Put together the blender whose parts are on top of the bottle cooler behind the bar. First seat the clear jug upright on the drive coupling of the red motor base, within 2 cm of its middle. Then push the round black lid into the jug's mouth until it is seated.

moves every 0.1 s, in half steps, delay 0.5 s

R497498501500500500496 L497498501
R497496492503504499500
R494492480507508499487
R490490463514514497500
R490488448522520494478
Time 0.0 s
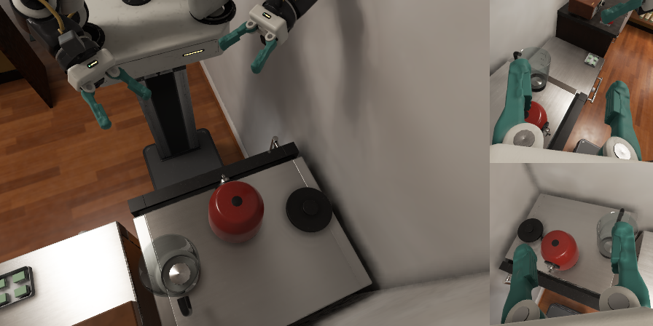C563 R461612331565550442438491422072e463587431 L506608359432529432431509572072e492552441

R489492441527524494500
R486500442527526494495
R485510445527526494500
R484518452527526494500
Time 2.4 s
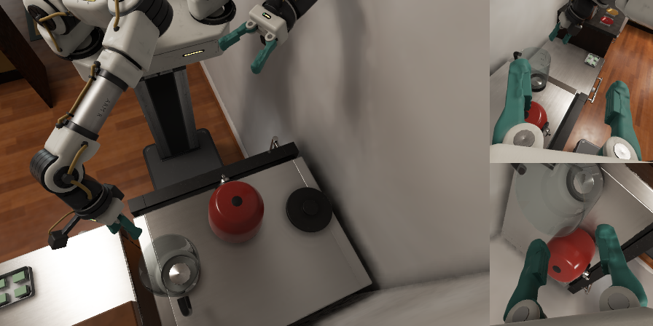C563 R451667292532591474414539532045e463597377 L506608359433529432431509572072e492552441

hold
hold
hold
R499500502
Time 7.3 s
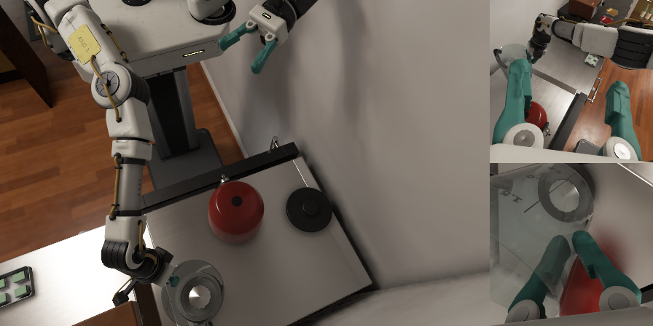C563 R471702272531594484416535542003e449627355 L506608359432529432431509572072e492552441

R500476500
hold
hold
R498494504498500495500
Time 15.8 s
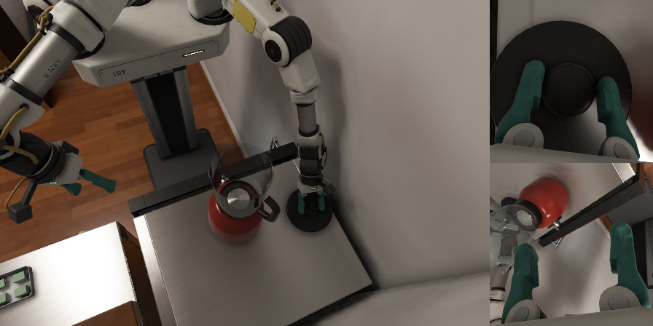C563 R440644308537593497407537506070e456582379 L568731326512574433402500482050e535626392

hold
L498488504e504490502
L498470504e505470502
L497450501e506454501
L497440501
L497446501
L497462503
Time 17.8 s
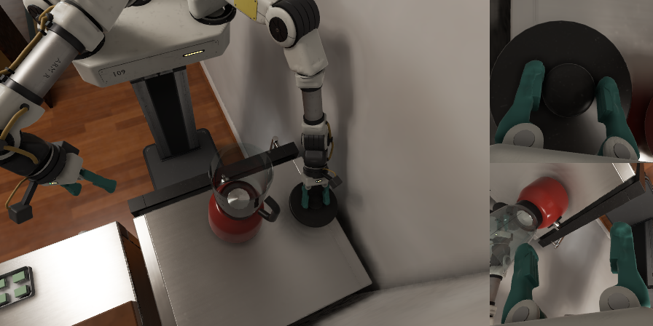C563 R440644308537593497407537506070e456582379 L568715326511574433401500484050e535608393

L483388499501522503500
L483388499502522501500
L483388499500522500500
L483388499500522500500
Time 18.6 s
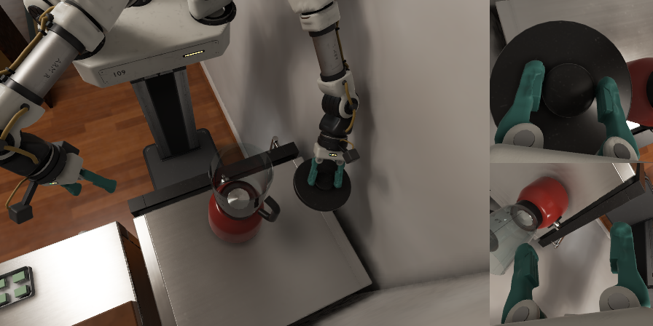C563 R440644308537593497407537506070e456582379 L563675326493574433401500510050e527581401

L437412494502524501500
L414440493500522500500
L395468491500520500500
L388486492500518500500
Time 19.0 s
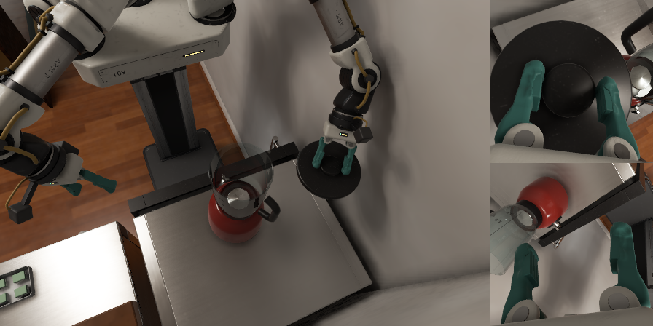C563 R440644308537593497407537506070e456582379 L559652325483574434403500525050e520571406

L388496492500518500500
L388500492499518502500
L392502492499516502500
L411512494500512500500
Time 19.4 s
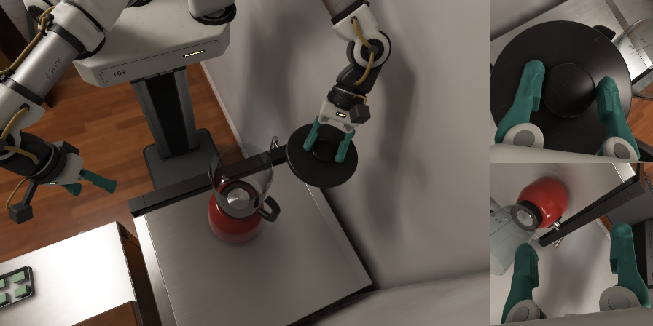C563 R440644308537593497407537506070e456582379 L547635324473574438409500541050e512565410

L432522496500510500500
L461532500
L484536502500502500500
L497534503
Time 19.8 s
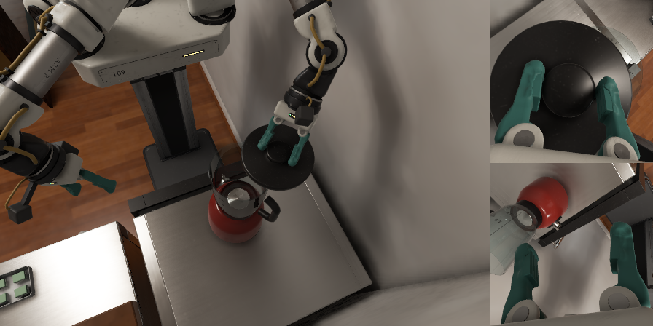C563 R440644308537593497407537506070e456582379 L521634322464574443415500553050e504560413

L500528504
L500524504
L498520504
L499512502
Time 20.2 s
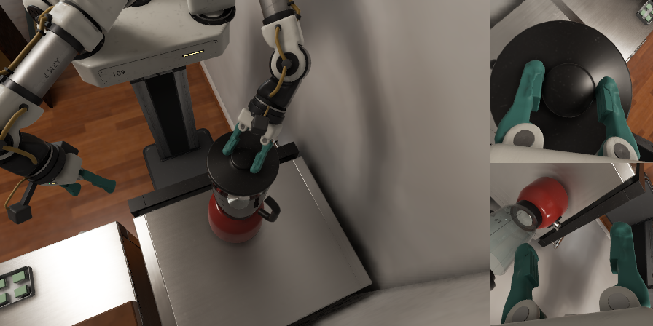C563 R440644308537593497407537506070e456582379 L508639321461574445419500558050e503561411

hold
hold
hold
L499504502500500500518
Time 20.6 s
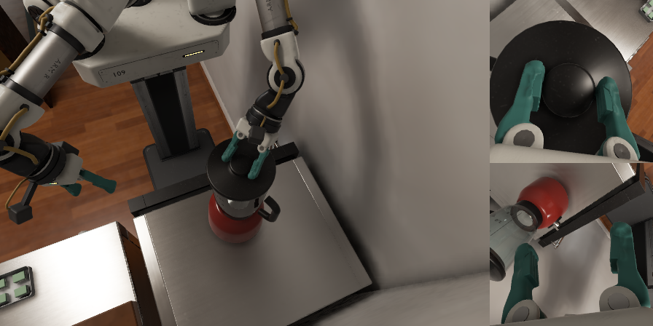C563 R440644308537593497407537506070e456582379 L509646321461574445419500558050e504562409

L497500501
L497498501
hold
hold
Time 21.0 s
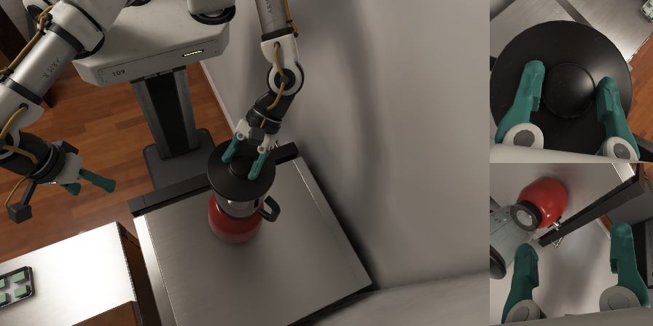C563 R440644308537593497407537506070e456582379 L509646321461574445419500558050e504563409

hold
hold
L500494504
L503482508
L506464511
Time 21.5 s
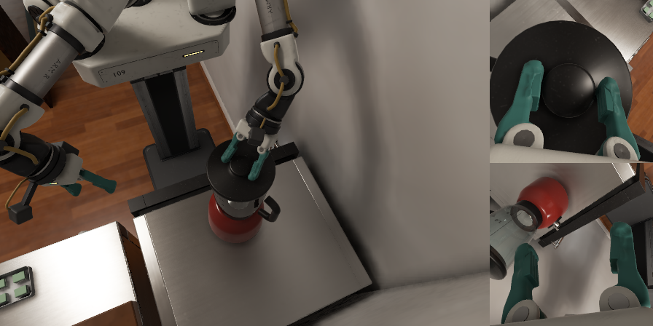C563 R440644308537593497407537506070e456582379 L508646320461574445419500558067e504563409

L515446526
L525436542500500500503
L534438552
L536444553502500501504
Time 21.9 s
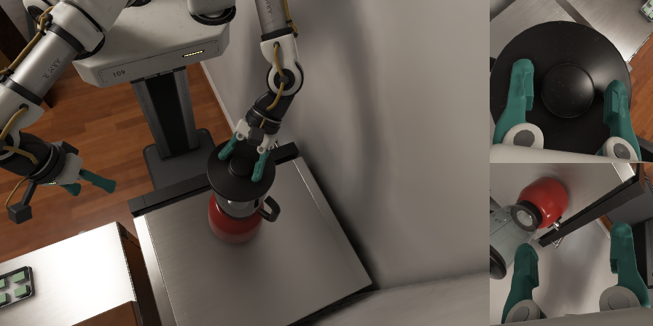C563 R440644308537593497407537506070e456582379 L509645321461574445419500558068e503562410

L529458543
L520472529
L511486516
hold
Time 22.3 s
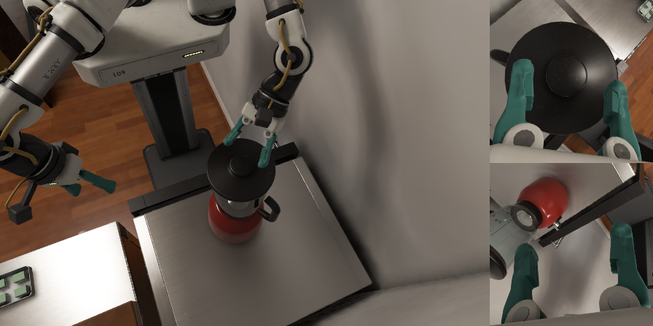C563 R440644308537593497407537506070e456582379 L512635325461574445418500558068e502558416

hold
hold
hold
hold
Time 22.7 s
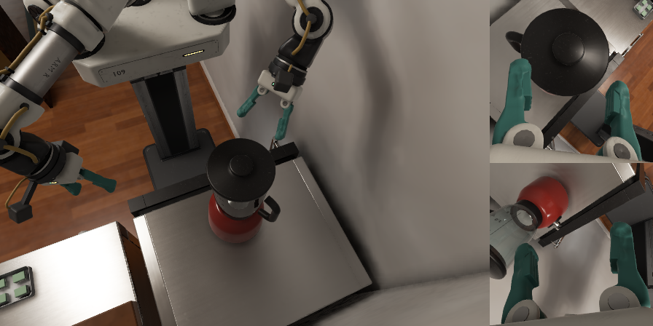C563 R440644308537593497407537506070e456582379 L519626335461574445418500558072e500555424

hold
hold
L499498502
hold
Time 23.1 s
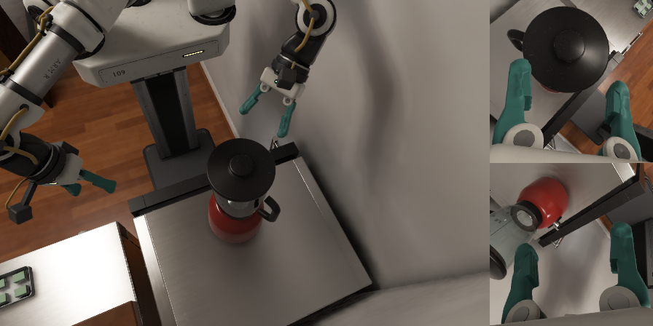C563 R440644308537593497407537506070e456582379 L519626335461574445418499558072e500555424

hold
hold
hold
hold
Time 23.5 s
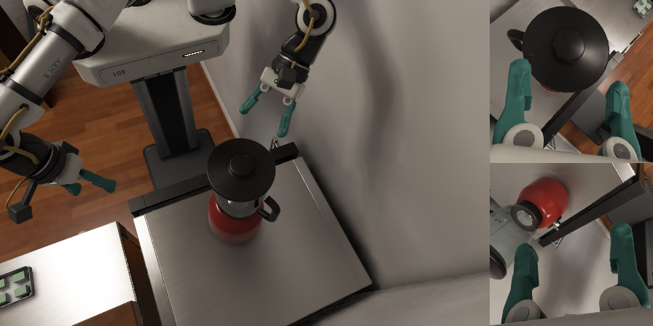C563 R440644308537593497407537506070e456582379 L519626335461574445418499558072e500555424

hold
hold
hold
hold
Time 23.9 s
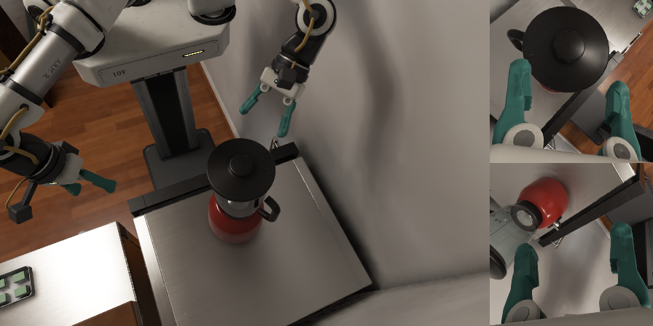C563 R440644308537593497407537506070e456582379 L519626335461574445419499558072e500555424

done
